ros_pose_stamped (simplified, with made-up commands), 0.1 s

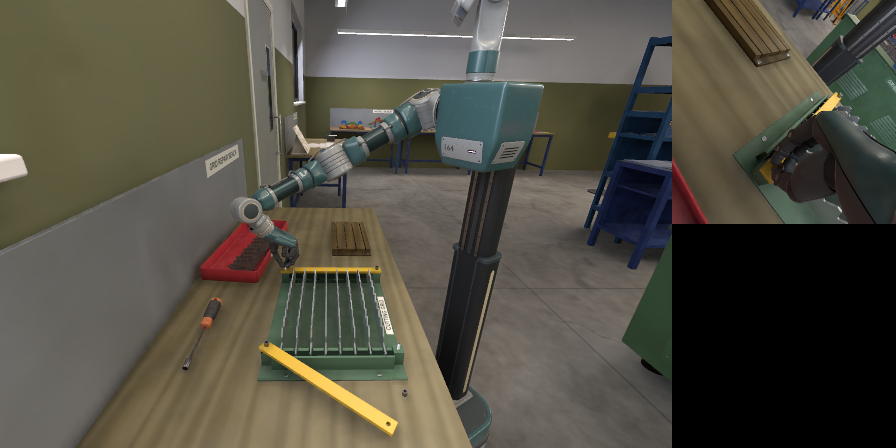R 540 -231 66, 0 0 -100, -99 13 0, 0, tips 15 39 123, 23 53 125, 5 54 125, -10 43 56, -22 41 51. Base. Camera 841 584 553, -47 -79 -38, -86 51 2
pose: {position: {x: 0.5396, y: -0.2312, z: 0.0665}, orientation: {x: -0.660, y: 0.751, z: -0.002, w: 0.000}}
gripper: {position: 0.0000}
thumb: {thumb_x: 0.0148, thumb_y: 0.0386, thumb_z: 0.1234}
index: {index_x: 0.0233, index_y: 0.0534, index_z: 0.1248}
middle: {middle_x: 0.0054, middle_y: 0.0535, middle_z: 0.1246}
ring: {ring_x: -0.0104, ring_y: 0.0425, ring_z: 0.0561}
little: {little_x: -0.0219, little_y: 0.0414, little_z: 0.0508}
base: {forward: 0.0000, left: 0.0000, turn_left: 0.000}

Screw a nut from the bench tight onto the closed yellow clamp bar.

pose: {position: {x: 0.5394, y: -0.2314, z: 0.0634}, orientation: {x: -0.660, y: 0.751, z: -0.003, w: 0.000}}
thumb: {thumb_x: 0.0153, thumb_y: 0.0487, thumb_z: 0.1200}
index: {index_x: 0.0219, index_y: 0.0473, index_z: 0.1223}
middle: {middle_x: 0.0053, middle_y: 0.0483, middle_z: 0.1221}
ring: {ring_x: -0.0106, ring_y: 0.0427, ring_z: 0.0558}
little: {little_x: -0.0215, little_y: 0.0413, little_z: 0.0507}
